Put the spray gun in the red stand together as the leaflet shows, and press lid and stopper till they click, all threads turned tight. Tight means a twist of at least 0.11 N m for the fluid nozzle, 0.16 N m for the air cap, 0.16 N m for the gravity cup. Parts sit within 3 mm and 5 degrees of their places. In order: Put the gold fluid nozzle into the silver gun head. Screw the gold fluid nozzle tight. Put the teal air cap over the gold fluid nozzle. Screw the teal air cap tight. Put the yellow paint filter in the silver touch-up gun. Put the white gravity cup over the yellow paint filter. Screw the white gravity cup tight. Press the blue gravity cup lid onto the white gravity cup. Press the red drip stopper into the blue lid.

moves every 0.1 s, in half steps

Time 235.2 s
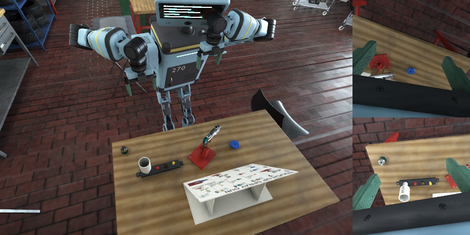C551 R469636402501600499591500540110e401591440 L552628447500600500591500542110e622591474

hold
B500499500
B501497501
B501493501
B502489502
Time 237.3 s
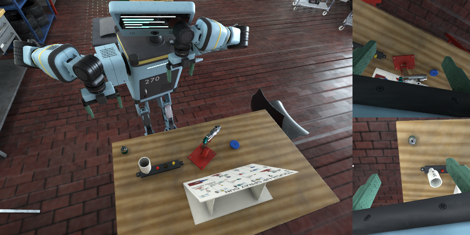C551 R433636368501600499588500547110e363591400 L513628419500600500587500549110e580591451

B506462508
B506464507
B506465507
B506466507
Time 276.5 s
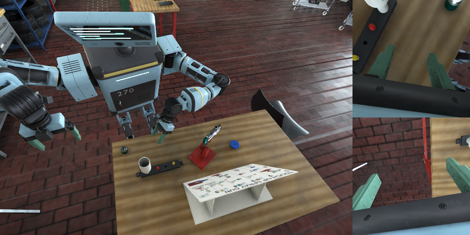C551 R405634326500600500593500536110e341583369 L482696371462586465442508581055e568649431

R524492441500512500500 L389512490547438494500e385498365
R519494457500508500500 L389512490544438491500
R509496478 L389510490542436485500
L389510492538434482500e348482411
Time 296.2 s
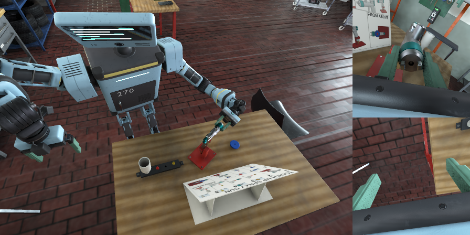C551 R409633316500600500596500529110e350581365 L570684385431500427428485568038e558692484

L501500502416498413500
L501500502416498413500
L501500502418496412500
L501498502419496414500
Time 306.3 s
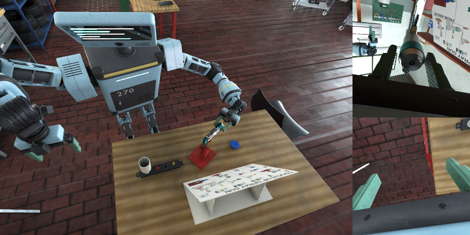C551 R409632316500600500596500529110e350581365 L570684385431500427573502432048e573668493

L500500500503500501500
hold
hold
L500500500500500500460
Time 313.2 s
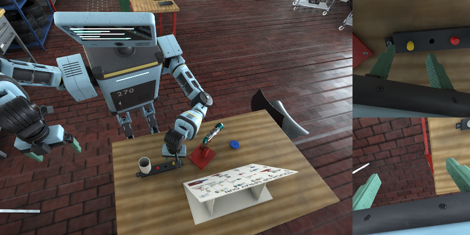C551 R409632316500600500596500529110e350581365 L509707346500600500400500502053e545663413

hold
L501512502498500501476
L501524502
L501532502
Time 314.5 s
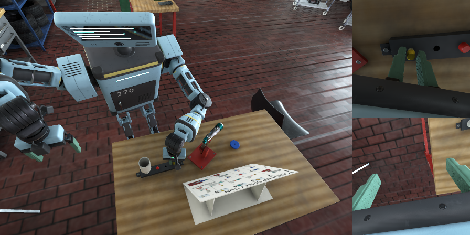C551 R409632316500600500596500529110e350581365 L509716346500600499400500502013e545667414

L500500500
hold
L500496500
L500474500500498500500
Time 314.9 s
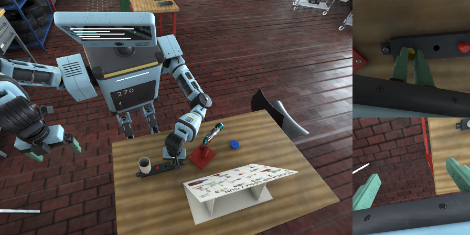C551 R409633316500600500596500529110e350581365 L509715346500600500400500502012e545667414

L504446505500492500500
L514424523500476500500
L526412544503462501500e553448519
L534410562503452501500e573418532
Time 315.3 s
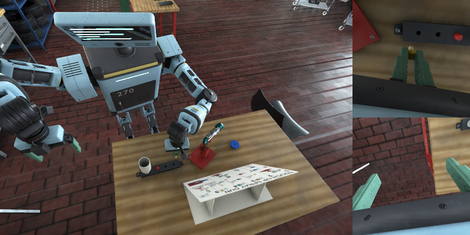C551 R409633316500600500596500529110e350581365 L513698352500600499402500481012e551660416

L540412573503448501500e578402547
L544416576503448501500e573406557
L546420577503448501500e562416563
L552422575503448501500e554430568
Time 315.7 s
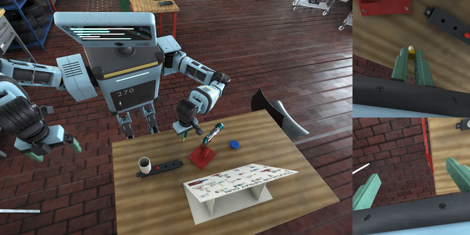C551 R409633316500600500596500529110e350581365 L523680369500600499417500445012e567641428

L562420567503448501500e547440573
L573426557503448501500e538442573
L585428542501448502500e531448572
L595438524501448502500e524460562
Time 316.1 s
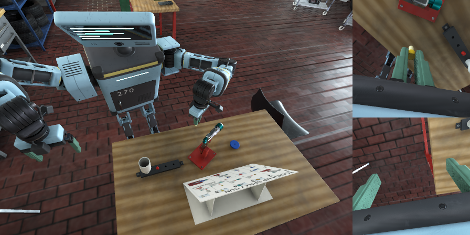C551 R409632316500600500596500529110e350581365 L537665379500600499440499420012e576628444

L605452510502448499500e515462548
L608460498502450499500e508468535
L599472493500456500500
L566504496499470498500
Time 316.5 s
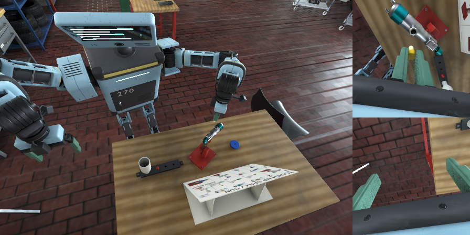C551 R409632316500600500596500529110e350581365 L559657380499600500473500404012e578622451

L533524497499482498500
L512520498
L502508499
hold
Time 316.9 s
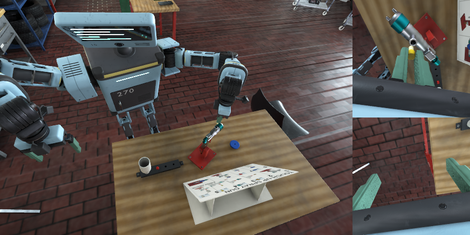C551 R409632316500600500596500529110e350581365 L564660379500600500481500402012e579624453

hold
L499512496
L499524492
L500526494
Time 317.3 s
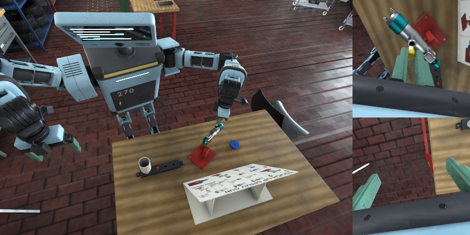C551 R409633316500600500596500529110e350581365 L564663378500600500481500402012e579625452

L499522496
L499516498
L500512500
L501512502
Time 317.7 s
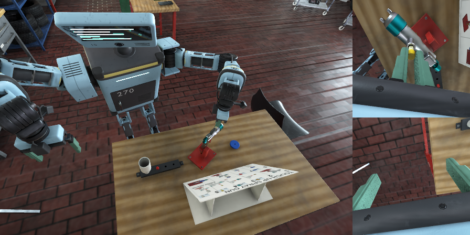C551 R409632316500600500596500529110e350581365 L564667378500600500481500402012e579627452

L500516500
L500518500
L500516500
L500516500
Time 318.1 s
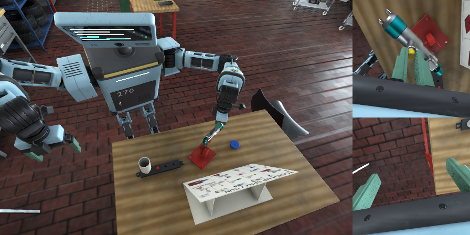C551 R409633316500600500596500529110e350581365 L564670378500600500481500402012e579628453

L500516500
hold
hold
hold
L500504500500500500540
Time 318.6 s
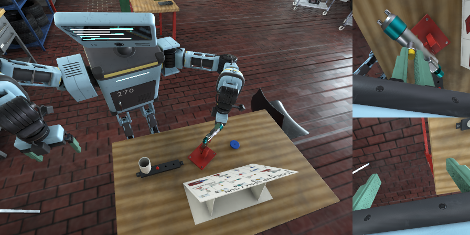C551 R409633316500600500596500529110e350581365 L564672378500600500481500402012e579629453

L500504500500500500540
L500504500500500500540
L500500500500500500540
L498500501500500500531
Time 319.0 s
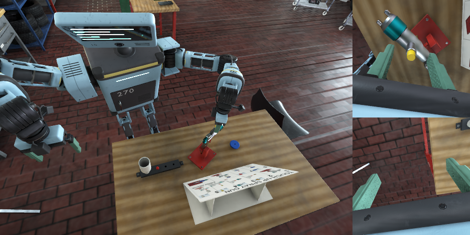C551 R409632316500600500596500529110e350581365 L564672378500600500481500402063e579629453

hold
L500500500
hold
L497484499
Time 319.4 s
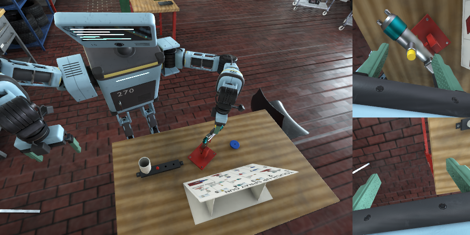C551 R409632316500600500596500529110e350581365 L563672378500600500481500402073e579629453

L494458500500498500500
L468444499500496500500
L427444498500492500500
L395454497503490501500e483468464
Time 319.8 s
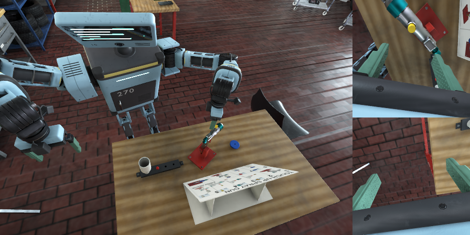C551 R409632316500600500596500529110e350581365 L553661378500600500485500401073e578625450

L382464497501490502500
L378478492500488500500
L377490488502488499500
L379496475501490502500
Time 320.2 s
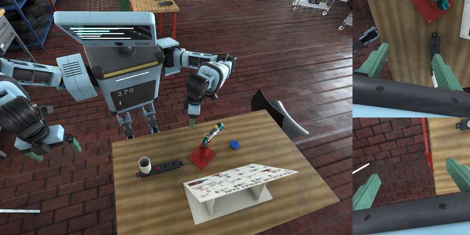C551 R409633316500600500596500529110e350581365 L526656375501600500493500400073e572619438

L380506461501490502500
L387518449501488502500
L396530439500488500500
L405540429500490500500
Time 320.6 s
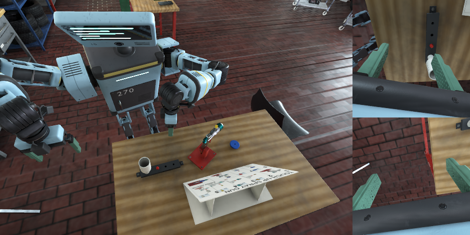C551 R409633316500600500596500529110e350581365 L502661364500600501502501400073e558618419

L413546420498490501500
L417550419498490501500
L418550418498488501500
L421552420498490501500
